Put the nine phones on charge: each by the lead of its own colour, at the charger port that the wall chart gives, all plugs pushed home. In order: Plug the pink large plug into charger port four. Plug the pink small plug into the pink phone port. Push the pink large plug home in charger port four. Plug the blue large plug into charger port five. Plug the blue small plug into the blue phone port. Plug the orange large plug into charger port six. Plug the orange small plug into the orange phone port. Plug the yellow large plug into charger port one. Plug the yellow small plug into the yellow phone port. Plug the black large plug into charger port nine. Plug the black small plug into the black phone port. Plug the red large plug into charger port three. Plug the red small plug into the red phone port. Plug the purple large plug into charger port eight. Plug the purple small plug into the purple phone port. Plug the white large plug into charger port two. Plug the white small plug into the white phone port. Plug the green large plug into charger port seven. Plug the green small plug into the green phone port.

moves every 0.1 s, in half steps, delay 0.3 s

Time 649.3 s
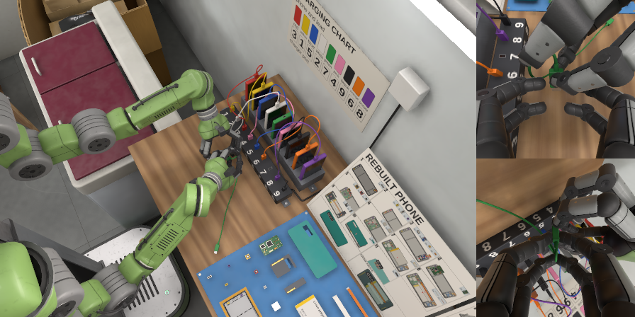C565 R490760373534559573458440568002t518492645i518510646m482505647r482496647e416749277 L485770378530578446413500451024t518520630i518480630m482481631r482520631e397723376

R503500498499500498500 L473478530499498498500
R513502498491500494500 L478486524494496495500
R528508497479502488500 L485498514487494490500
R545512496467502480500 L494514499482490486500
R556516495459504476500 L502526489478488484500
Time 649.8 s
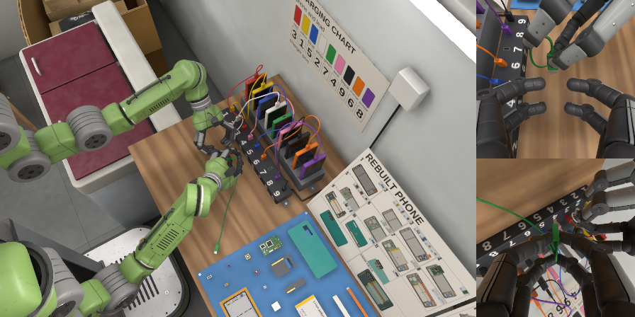C565 R492761373535560572457443569002t518492645i518510646m482505647r482496647e417749278 L480766384533577445414501450024t518520630i518480630m482481631r482520631e394722377

R560516493456504475500 L505528484477488482500
R560514493456504475500 L507528482476488481500
R559516495459504476500 L504530482476486481500
R558516501467504480500 L505530484476486481500
R557516512479502488500 L506530481476486481500
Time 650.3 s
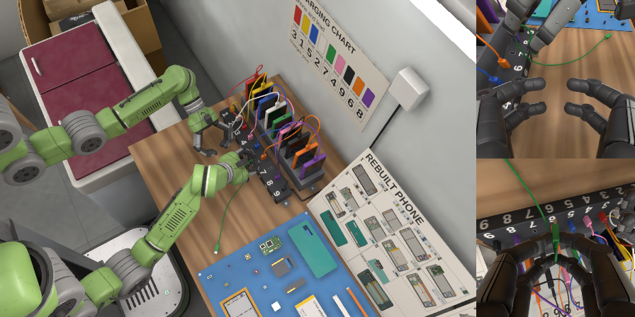C565 R507765371550573547450480584002t518492645i518510646m482505647r482496647e425745288 L481771382549559435419502441024t518520630i518480630m482481631r482520631e388729376

R549514518491500494500 L507530482477488482500
R538510517498500497500 L505526486481488484500
R523506510 L503520488485490486500
R508506504 L500516487487492490500
R499504498 L500510490492496493500
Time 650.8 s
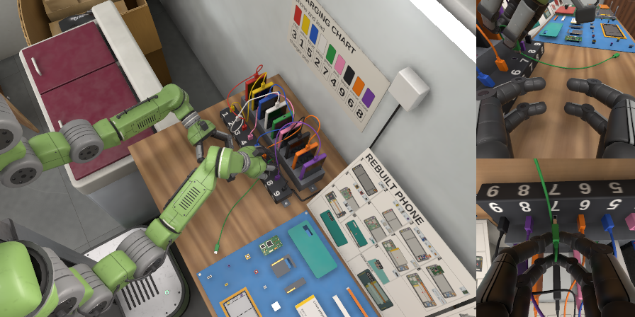C565 R521770374558574533450500587002t518492645i518510646m482505647r482496647e434742298 L483779378564535432427501432024t518520630i518480630m482481631r482520631e384737374

L499502496498498497500
L499498498499498498500
R499500498
L499500498
R499502498
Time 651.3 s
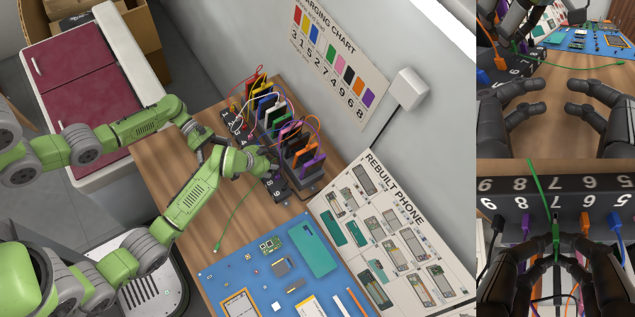C565 R522771374558574534450500587002t518492645i518510646m482505647r482496647e434741298 L484781376569527433430500429024t518520630i518480630m482481631r482520631e382739373

R499504498506500498500
R499506498508500497500
R498506497
R499506498503500498500
R499508498
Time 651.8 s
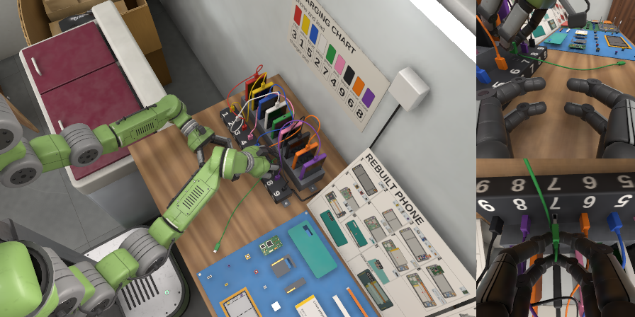C565 R522772375559572536451498587002t518492645i518510646m482505647r482496647e434743297 L484781376569527433430500428024t518520630i518480630m482481631r482520631e382739373

R499510498
R499514498
R498520497
R498526497
R499530498
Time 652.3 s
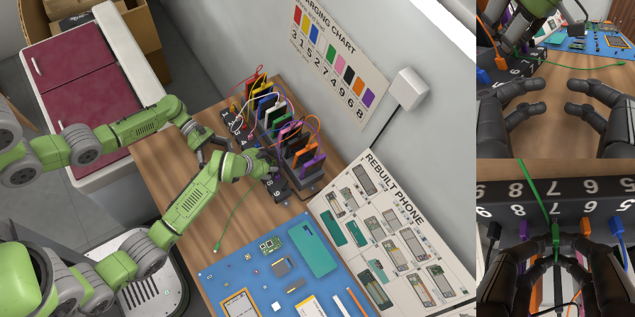C565 R523774375560571537451497587002t518492645i518510646m482505647r482496647e433743296 L484781376569527433430500429024t518520630i518480630m482481631r482520631e382739373

R500536497
R500538497
hold
hold
hold
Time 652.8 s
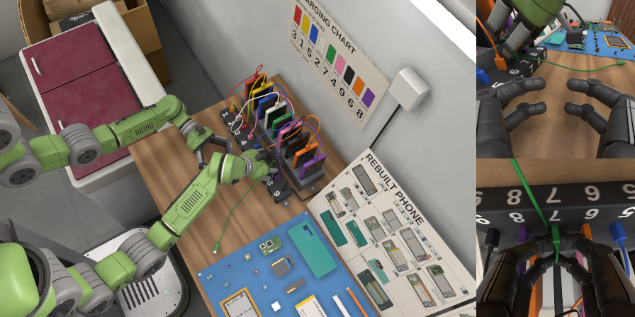C565 R522776375560571537451497587002t517492645i518510645m482505647r482496647e433744296 L483781376569527433430500429024t518520630i518480630m482481631r482520631e383739374

R499520498i500459471 L502494506
R499512498t501521488i500467479m500467476r500533476 L501488512
R499508498t501506497i500486494m500489492r500511492 L499486516
R499508498497500500500t501494501i500504500m500508499r500491499 L496484515500502500500
R497506500t501492501i500507501m500512500r500488500 L488478521
R497504500t501492501i500508501m500513501r500486501 L483470530
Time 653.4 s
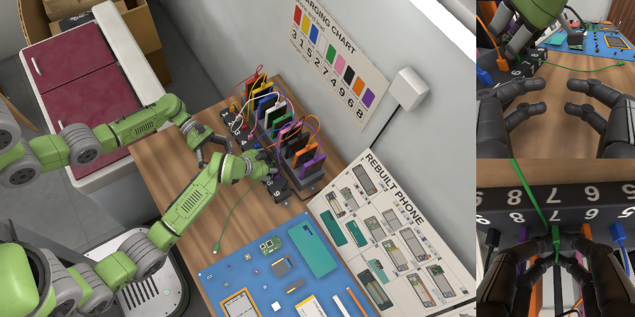C565 R522776375560571537451497587002t518492645i518510646m482505647r482495647e433744296 L483779378569527433430500428024t518520630i518480630m482481631r482520631e383739374

R496492498499500498500t500495501i500507501m500511501r500489501 L478468534
R494482495t500499501i500506501r500492501 L477466535500502500500
R490468493i500505501m500504501 L477466535
R483458488499500498500t500501500i500502501m500501501r500498500 L478466537
R475450476i500498500m500497500r500501500 L479466536500502500500
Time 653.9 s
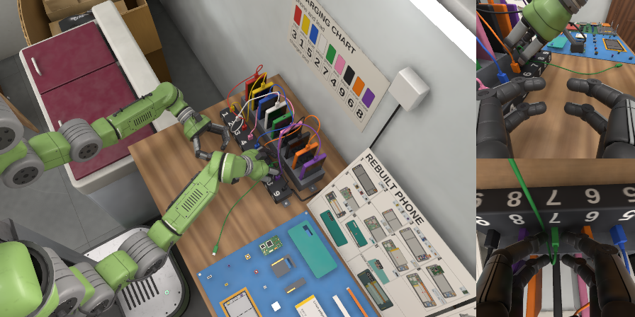C565 R522776375560572535450499587018t519482646i518516646m482519646r482481646e432744296 L480773385568527432430500429024t518520630i518480630m482481631r482520631e382736377

R467452463m500496500r500504500 L480470533
R457456447r500505500 L480474527
R450464437498502501500m500498500 L482482519
R455476444 L484484515
R467488460 L486486515
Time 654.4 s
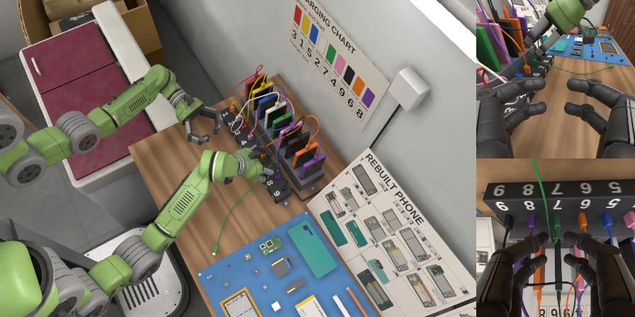C565 R516764369561571535450499587018t519484647i518518647m482518647r482481647e427744291 L474765395567527431429500430024t518520630i518480630m482481631r482520631e381733381

R483496478 L491490512
hold
hold
hold
hold
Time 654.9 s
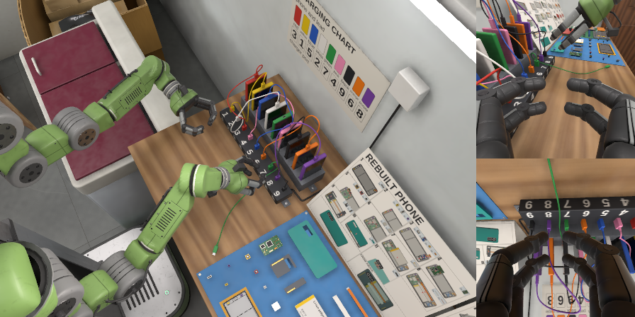C565 R507760358561572534451500587018t519484647i518517647m482517647r482484647e421746284 L471761399567527431429500430024t518520630i518480630m482481631r482520631e381732383

hold
R498498497 L499498496
R498498497 L498498494
hold
hold
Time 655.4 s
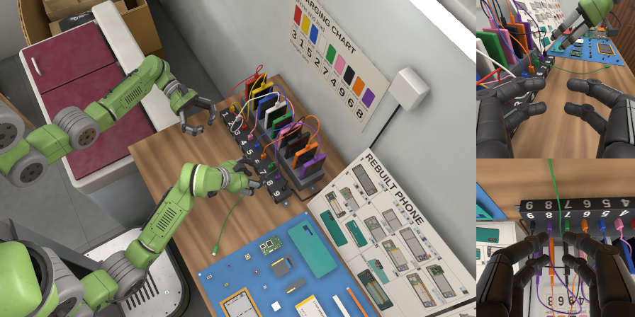C565 R507760358560572534451500587018t519484647i518517647m482517647r482484647e421745284 L471761399567527431429500430024t518520630i518480630m482481631r482520631e381732383

hold
Rt500497501i500502501m500503501r500497501
Rt500483504i500516504m500516504r500483504
Rt500463505i500537505m500537505r500463505
Rt500452500i500549500m500549500r500451500
Rt500460496i500542496m500542496r500458496
Rt500477495
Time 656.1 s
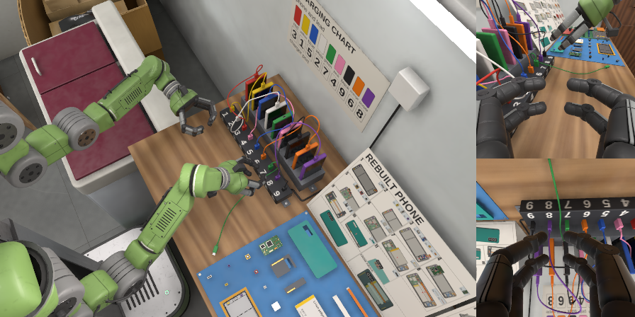C565 R507760358560572534451500587035t519474650i518525649m482525649r482475649e421745284 L471761399567527431429500430024t518520630i518480630m482481631r482520631e381732382

Rt500490497i500511496m500511496
hold
hold
hold
R494500489501512502500t500509500i500495500m500495500r500505499 L489496496500506500500
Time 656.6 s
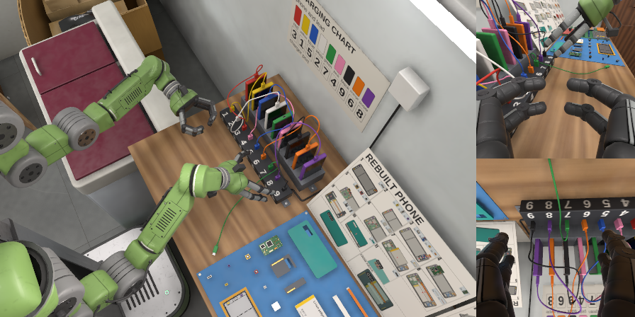C565 R507760358560572534451500587126t519426647i518573647m482573647r482427647e421745284 L471761399567527431429500430024t518520630i518480630m482481631r482520631e381732382

R487502480502526503500t500513500i500489500m500489500r500510499 L477492492500514500500
R477506470506546505500i500488500m500488500r500511500 L455486487500524500500
R468510461506562508500t500508500i500489500m500489500r500511500 L437484483500530500500
R466510455506568508500t500506500i500489500m500489500r500512500 L439486486500528500500
R466510455506570508500t500505500i500488500m500488500r500511500 L454490492500520500500
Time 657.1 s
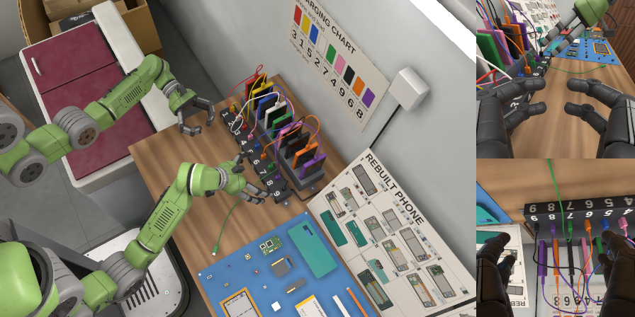C565 R506761355563573527463498593114t519436647i518566647m482566647r482434647e419745284 L467760398562527427424500435024t518520630i518480630m482481631r482520631e381730384

R468512454506572511500t500505500i500488500m500489500r500511500 L476494495500512500500
R469512453506572511500t500506500i500488498m500489498r500511498 L492498496
R471512452507572510500t500507500i500488493m500488493r500511494
R469512453507572510500t500508500i500488488m500488489r500512489e515480524
R469516453506572511500t500509498i500488486m500487486r500513486e519480526
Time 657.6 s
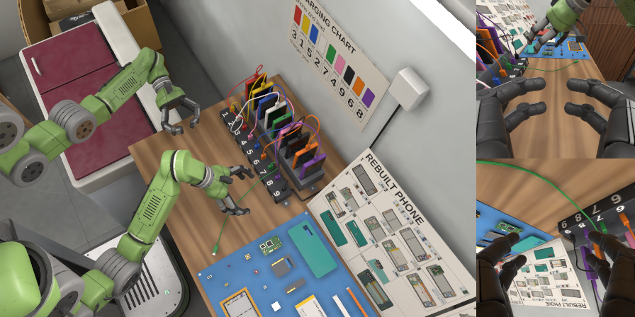C565 R497764343563577491526491596088t519445647i518549647m482549647r482450647e419742288 L456758395549527417414500449024t518520630i518480630m482481631r482520631e381726386

R471522452506572511500t500509494i500490490m500489490r500511489e515486516 Le501504502
R472526453506570511500t500509491i500490495m500490494r500510494
R474526452507570512500t500509488i500490498m500491498r500510498
R471526449508572511500t500512489i500490500m500494500r500511500
R470528447507572510500t500510493i500495500m500495500r500505500
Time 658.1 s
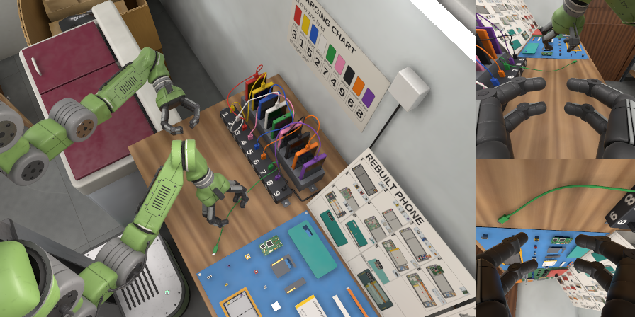C565 R488769330540583461580490560055t519458643i518530631m482529632r482470632e423737292 L456758395549527417414500450024t518520630i518480630m482481631r482520631e381727386

R471526449507572510500t500508497i500496500m500495500r500505500
R474524452507568510500t500507499
R478520461506554508500t500506500i500498500m500497500
R485514474504536505500t500505500r500501500
R492506486502518503500t500505500
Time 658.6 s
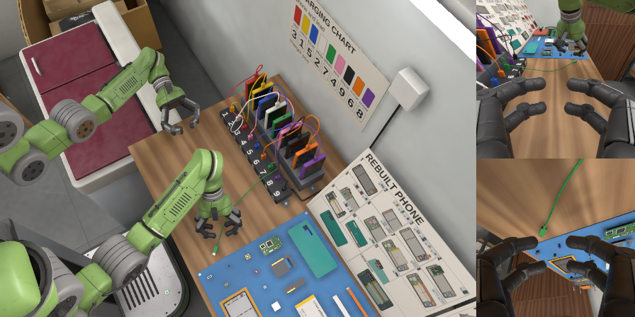C565 R480776317503588453600496498030t519473631i518520631m482520631r482481631e426722289 L456758395549527417414500450024t518520630i518480630m482481631r482520631e381727386

Rt500501499i500497499m500497499r500502499
Rt500504498i500493497m500493497r500507497
Rt500501499i500499499m500499499r500501499
Rt500501501i500502501m500502501r500498501
R498500497t500500501
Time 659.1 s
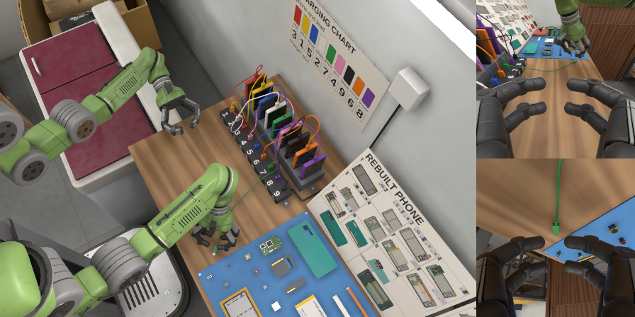C565 R477779312489589457597500475021t518480631i518517630m482517630r482483630e427720287 L456758395549527417414500450024t518520630i518480630m482481631r482520631e381727386

R496504491503504498500i500503501m500503501r500497501
R494512482512510496500
R490522470518516494500
R487528462524520492500
R488528464524520492500
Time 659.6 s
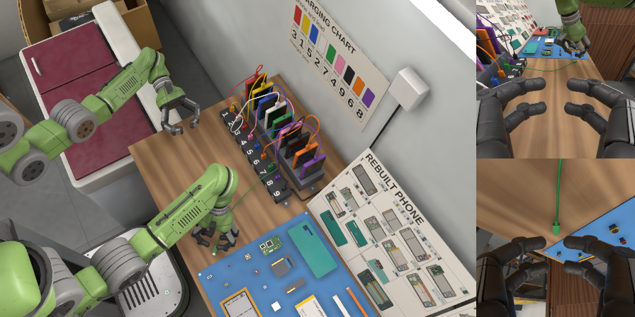C565 R477780311489590458596499473020t518482631i518518630m482518630r482482631e425721285 L456758395549527417414500450024t518520630i518480630m482481631r482520631e381727386

R488526471520516493500
R491526482514512495500
R497526492
R500524497e499520498 Le501498502
R499520498
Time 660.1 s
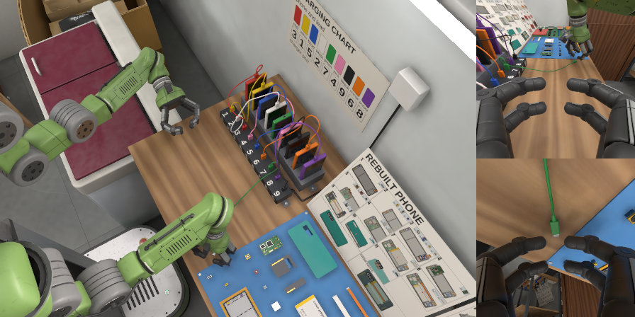C565 R474788304490597480590500457021t518482631i518518630m482518630r482482630e415728275 L456758395549527417414500450024t518520630i518480630m482481631r482520631e381727386

R499512498
hold
hold
R499500498
hold
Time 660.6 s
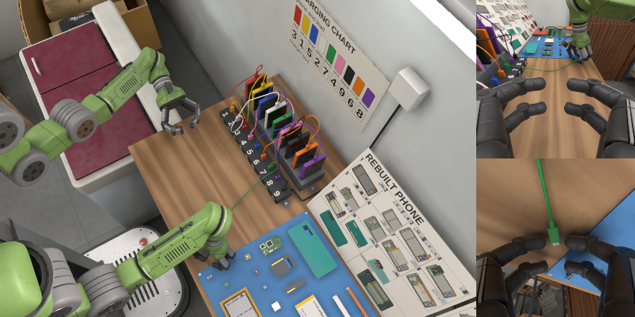C565 R474792304490597480590500457021t518482631i518518630m482518630r482482630e415732274 L456758395549527417414500450024t518520630i518480630m482481631r482520631e381726386

R499500498
R499502498
hold
Rt500499500
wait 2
Rt500499501i500501501 Lt500501502i500498502m500497502r500502502
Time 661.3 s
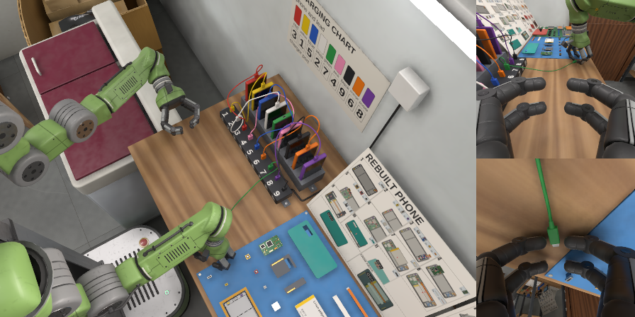C565 R474792304490597480590500457020t518482630i518518630m482518630r482482630e415732274 L456758395549527417414500450024t518520630i518480630m482481631r482520631e381726386

Lt500512511i500487511m500486511r500513511
Lt500529517i500467517m500467517r500533517
Lt500543514i500458514m500458514r500542514
Lt500536506i500463506m500463506r500537506
Lt500526499i500474499m500474499r500526499
Lm500487498
Rt500499501 Lt500506499i500494499
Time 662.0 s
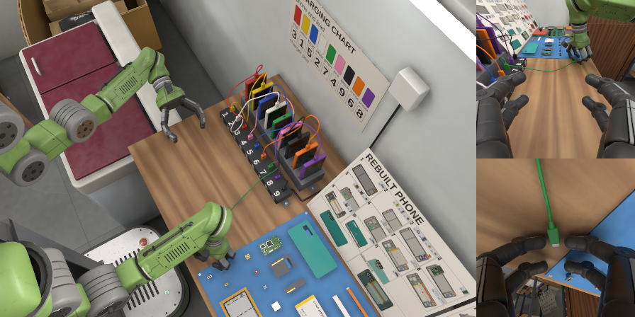C565 R474792304490598480590500457021t518482630i518518630m482518630r482482630e415732274 L456758395549527417414500450114t518565648i518435648m482435648r482565648e381726386

Ri500501501
Ri500501502
Rt500505501i500496501m500495500r500505500 L501496494504504499500t500489500i500507500m500506500r500494500
Rt500505500 L502492486511508494500t500487500i500512500m500511500r500489500
Ri500495500r500505500 L508488481516510491500t500489500i500512500m500512500r500488500
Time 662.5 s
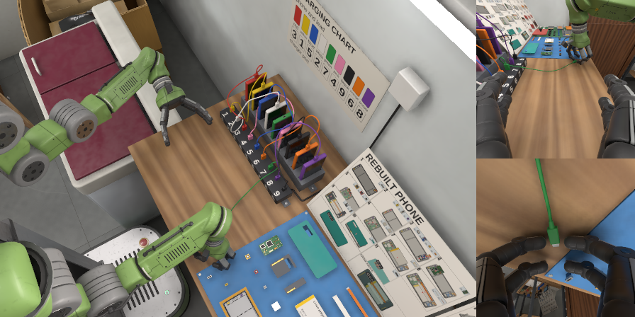C565 R474792304490598480590500457021t518482630i518518630m482518630r482482630e415732274 L456758395549527417414500450126t518574647i518426646m482426647r482574647e381726386

Rt500503500i500495500m500495500r500505500 L514488479520510490500t500493500i500511500m500511500r500489500
Rt500503500i500495500m500495500r500505500 L518484481525512486500t500494500i500512500m500511500r500489500
Rt500498500i500498500m500495500r500505500 L523480480531512481500i500512500m500511500r500489500
Ri500501500m500495500r500505500 L524476479536512478500t500495500i500512500m500511500r500489500
Rm500495500r500505500 L526476478536512478500t500494500i500512500m500511500r500489500
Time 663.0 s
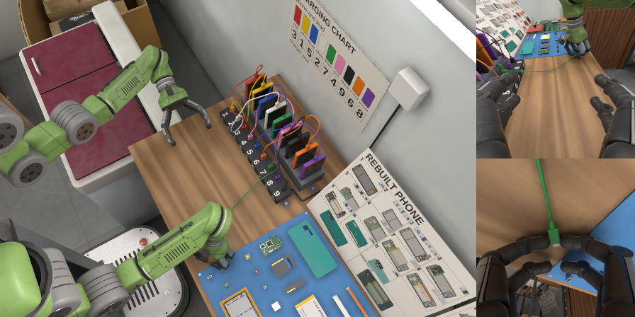C565 R474792304490598480590500457009t519487631i518513631m482511630r482489631e415732274 L459755391543538418410518460096t518557647i518445647m482444647r482556647e382726383

Rm500495500r500505500 L527478480536512478500t500493500i500512500m500511500r500489500
Rt500503500i500497499m500498498r500502498 L530478483536510478500t500492500i500512500m500511500r500489500
R497496500t500506499i500492498m500494496r500506496 L528478484536508478500t500491500i500512500m500512500r500488500
R499488498t500508497i500489495m500491493r500509493 L526476485536508478500t500491500i500512500m500512500r500488500
R500474500m500492495r500508495 L525476486536506478500t500491500i500512500m500512500r500488500
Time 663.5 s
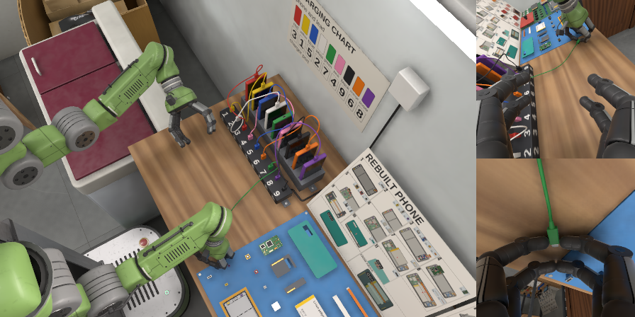C565 R474792304490597480590500457011t518485630i518513630m482507631r482494631e415732274 L466750387544554428413544479072t518549647i518461647m482459647r482541647e383727379

R501460504502498499500t500505498i500493497m500494497r500506497 L524476489536506478500t500490500i500512500m500512500r500488500
R508454521507492500500t500503499i500495498m500497499r500504499 L523478490536506478500t500488500i500505500m500511500r500489500
R522454546516486501500 L520476493538506477500t500488500i500505500m500506500r500494500
R536458571524478502500 L517478492536504478500t500487500m500504500r500496500
R544460587531472501500m500496498r500504498 L515480494537504479500t500497499i500506499m500505499r500495499
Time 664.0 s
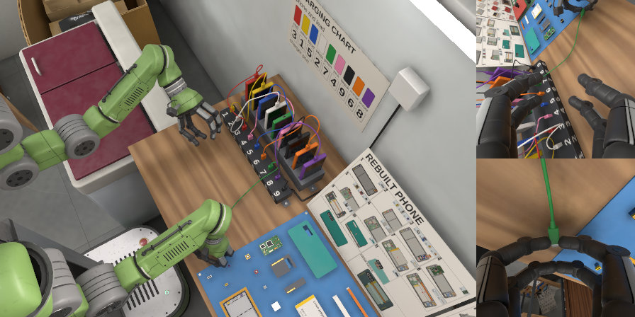C565 R475785306491598482591501459008t519488630i518511631m482506630r482494630e416728275 L474745384552565445423564503040t518533647i518477647m482476647r482524647e383730374

R548462597534468502500r500504497 L514480495537506479500t500495498i500510497m500510497r500489497
R549460598536468501500t500504498i500493497m500495497r500505497 L512478493537506479500t500499500i500501500m500501500r500499500
R549460598537468499500t500505497i500492496m500494496r500506496 L510478493537506479500t500494499i500503499m500504499r500496499
R549462598537468499500m500493496r500507496 L506478495537508479500t500500501i500495501m500495501r500505501
R545462596537468499500t500506496i500491495m500492495r500508495 L504480495537508479500t500499501i500496501
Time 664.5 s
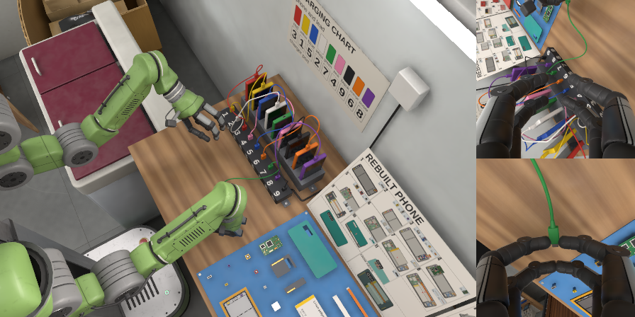C565 R487775330491599506598510485008t519487631i518511631m482506630r482494630e429725284 L479739383563570466437572530021t518522646i518485645m482485645r482515645e382734369

R537460592538468501500i500490494m500491495r500509495 L504482495536508481500t500500501m500496501r500504501
R522460586538468501500 L505486496534508482500
R506460578540466500500t500506497 L505490496531506484500
R495460574540466500500i500490495 L505496496525506486500
R490458573540466500500 L503500498517504490500
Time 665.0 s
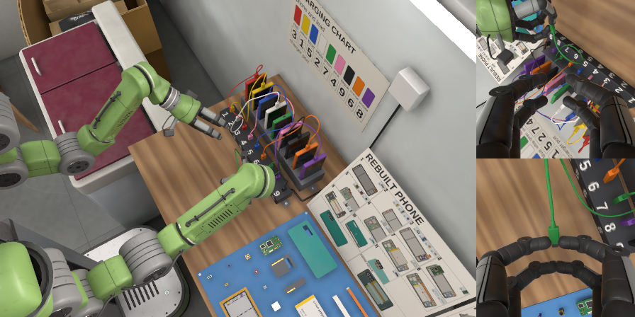C565 R497764356483593534598511518007t519488630i518511630m482506630r482495630e444720293 L481735383574566484453567558024t518520647i518480647m482481646r482519646e379739365

R490464563536470501500 L501504502511502494500
R492474546526478501500 L501508502505502496500
R495486526516486501500 L501508502503500498500
R497494510t500505498i500491496m500493496r500507496 L498504501502500499500
R497498500504500499500t500503499i500494497m500495498r500504498
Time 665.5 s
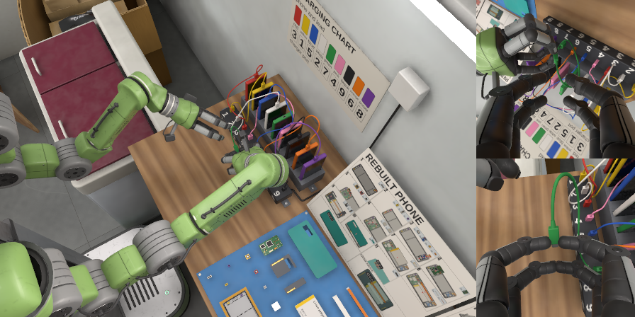C565 R495755374470579554588502547007t519488630i518511630m482506630r482495630e450718298 L482735383578561491461561569024t518520647i518480647m482480647r482519647e376742363

Ri500495497m500496498 L498498497
hold
hold
Ri500495498 L507508500496498495500
L516520498494496492500
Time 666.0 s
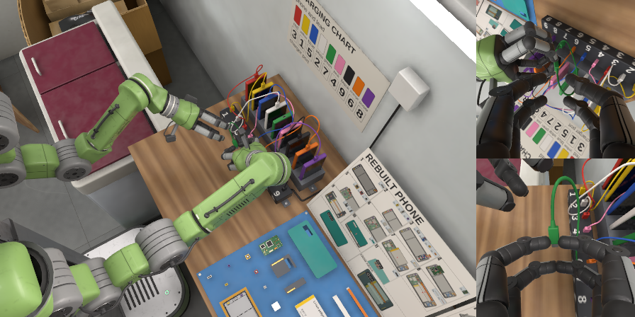C565 R495754375469577556587500549008t519487631i518511631m482506630r482494630e451718298 L482736383579561491461560569024t518520647i518480647m482480647r482519647e376742363

L524526495495496494500
L528526494498496494500
L528522494
L524516495
L518512497
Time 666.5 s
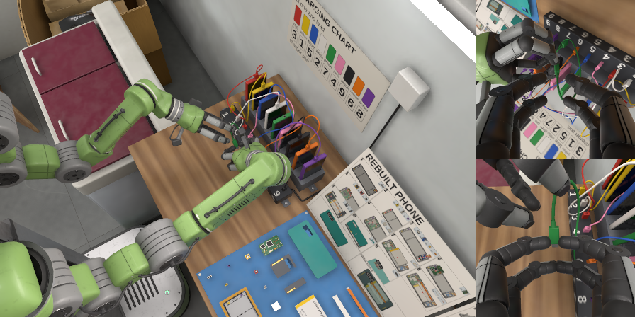C565 R495754375469577556587500549008t519487631i518511631m482506630r482494630e451718298 L489741383582557491462565566024t518520647i518480647m482480647r482519647e376745362

L513510498
hold
hold
hold
hold
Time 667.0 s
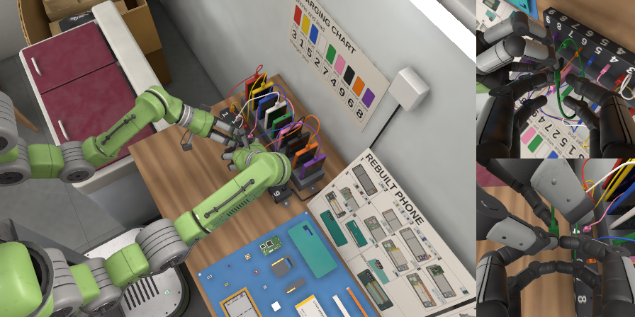C565 R495754375469577556587500549008t519487631i518511631m482506630r482494630e451718298 L493744382582557492462565566024t518520647i518480647m482480647r482519647e378745363

hold
L498500501
hold
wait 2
Lt500494500i500505500m500505500r500495500
hold
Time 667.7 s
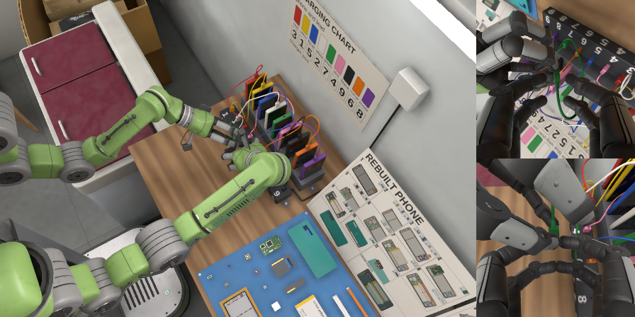C565 R495754375469577556587500549008t519487631i518511631m482506630r482494630e451718298 L493744383582556492462565566024t518520647i518480647m482480647r482519647e378745363

Lt500494500i500505500m500505500r500495500
Lt500494500i500505500m500505500r500495500
Lt500494500i500505500m500505500r500495500
Lt500494500i500505500m500505500r500495500
Lt500499500i500505500m500505500r500495500
Li500501500m500505500r500495500
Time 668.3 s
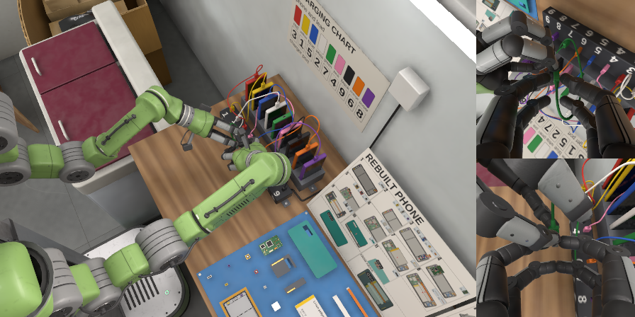C565 R495754375469577556587500549008t519487631i518511631m482506630r482494630e451718298 L493744383582556492462565566008t518511647i518487647m482487647r482513647e378745363

Lm500505500r500495500
Lm500506500r500494500
Lm500506499r500494499
Lm500507499r500493499
Lt500486494i500518492m500518490r500482490
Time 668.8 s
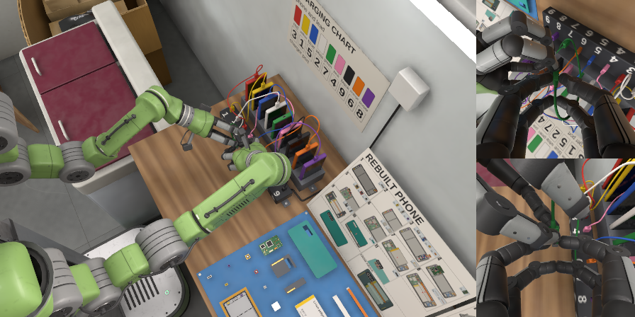C565 R495754375469577556587500549008t519487631i518511631m482506630r482494630e451718298 L493744383582556492462565566006t518511647i518488647m482493648r482506648e378745363

Lt500475486i500533480m500533477r500467477
Lt500467479i500543468m500544464r500456464
Lm500543465r500457465
Li500542469m500542466r500458466
Lt500470480
hold
